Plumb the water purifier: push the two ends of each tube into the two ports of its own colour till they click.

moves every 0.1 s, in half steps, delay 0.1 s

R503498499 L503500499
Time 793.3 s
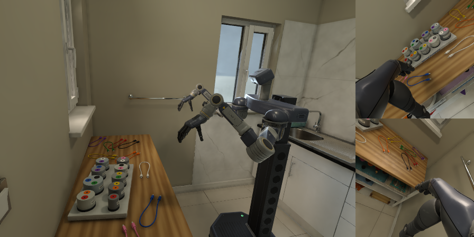C515 R523596686500600500401500483096t515488623i521606624m504606625r487607622l472604602e607594692 L523591491500600500599500517096t515512623i521394624m504394625r487393622l472396602e598585454

B502501500
B508503502
B517505503
B526507505
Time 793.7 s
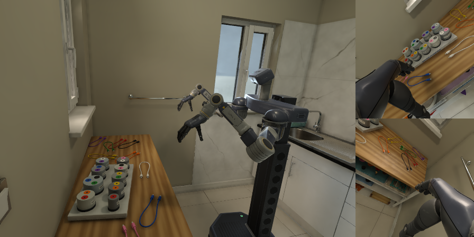C515 R522595685500600500401500483096t515488623i521606624m504606625r487607622l472604602e605594691 L522590490500600500599500517096t515512623i521394624m504394625r487393622l472396602e597585453

B533510506
L496502495 B540512507
B546514508
L504498498 B550515509
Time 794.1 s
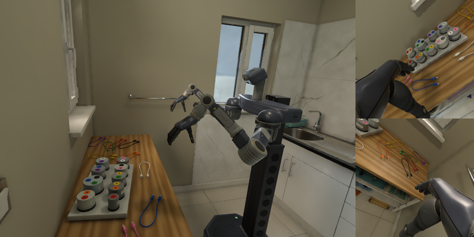C515 R504596675500600500402500481096t515488623i521606624m504606625r487607622l472604602e590594684 L508591480500600500598500519096t515512623i521394624m504394625r487393622l472396602e587585446

B553517509
B555517510
B557518510
B556517510
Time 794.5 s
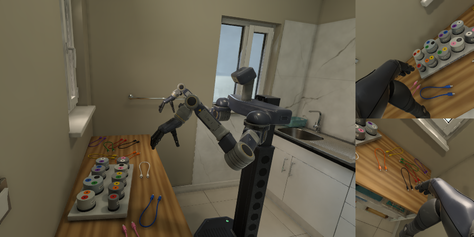C515 R479596659500600500402500478096t515488623i521606624m504606625r487607622l472604602e566594671 L489591464500600500598500522096t515512623i521394624m504394625r487393622l472396602e569585433

B555517510
B552516510
B548514509
B542512507
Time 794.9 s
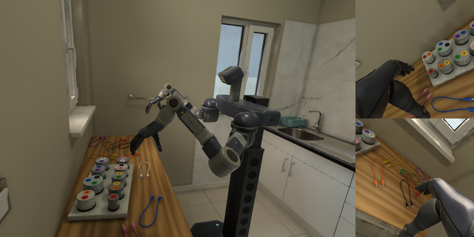C515 R452596641500600500403500475096t515488623i521606624m504606625r487607622l472604602e535594654 L468591446501600500597499525096t515512623i521394624m504394625r487393622l472396602e547585416

B535511506
B528509505
B521507504
B513504503
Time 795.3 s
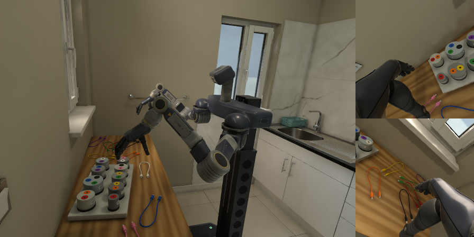C515 R440596632500600500404500473096t515488623i521606624m504606625r487607622l472604602e524594647 L459591438501600500596499526096t515512623i521394624m504394625r487393622l472396602e539585410

hold
hold
hold
hold
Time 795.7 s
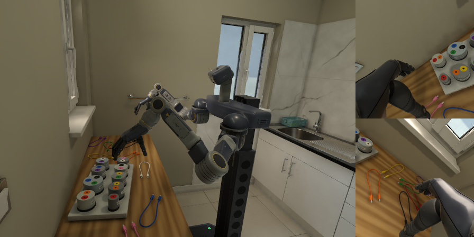C515 R438595631500600500404500473096t515488623i521606624m504606625r487607622l472604602e521594645 L458591436500600500596500527096t515512623i521394624m504394625r487393622l472396602e537585408

hold
hold
hold
hold
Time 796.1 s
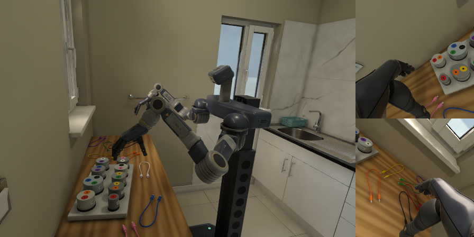C515 R438596630500600500404500473096t515488623i521606624m504606625r487607622l472604602e520594645 L458591436501600500596500527096t515512623i521394624m504394625r487393622l472396602e537585408

R504498500 L504498500
R503492499 L503492499
R501480498e497480498 L501480498e497482501
R501464498e498464499 L503466499e500466500
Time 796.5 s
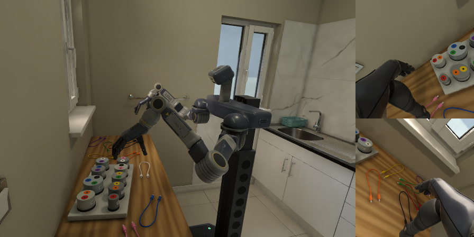C515 R438594631500600500404500473096t515488623i521606624m504606625r487607622l472604602e520593645 L458589436500600500596500527096t515512623i521394624m504394625r487393622l472396602e536583408

R503458499e500458500 L503460499e500458500
R505466499e500466500 L505466499e500466500
R504478500 L504478498e500480500
R503492499
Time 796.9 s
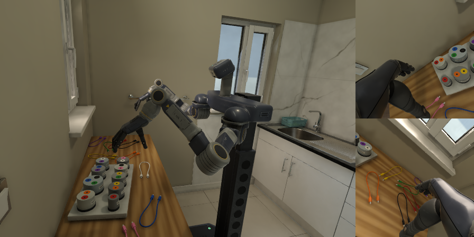C515 R438587631500600500404500473096t515488623i521606624m504606625r487607622l472604602e521585645 L458582436500600500596500527096t515512623i521394624m504394625r487393622l472396602e537576408

hold
L502500501
hold
hold
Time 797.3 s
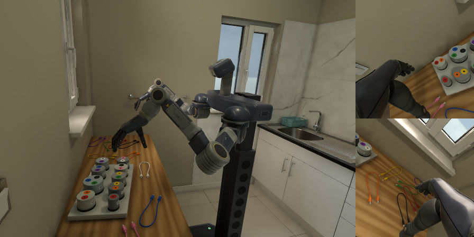C515 R438587631500600500404500473096t515488623i521606624m504606625r487607622l472604602e520585645 L458582437500600500596500527096t515512623i521394624m504394625r487393622l472396602e537576408

Lm500502500
Li498500500m500519499r500511501l500502501
Li496500500m500544485r500542494l502524507
Li495500500m501556462r502564467l506554496
Lm502543456r503553447l507562468
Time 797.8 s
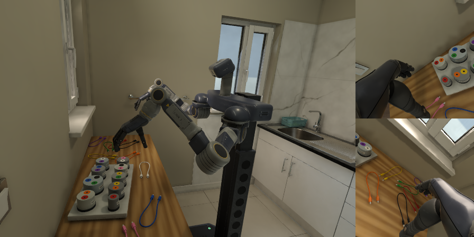C515 R438587631500600500404500473096t515488623i521606624m504606625r487607622l472604602e520585645 L458582437500600500596500527093t515512623i519394624m504414623r487408622l472401605e537576408

Li498500500m502520467r502525452l504540454
Lm501505486r501504475l502514464
Lm501502493r500500493
Lm500500495r500500498l501500497
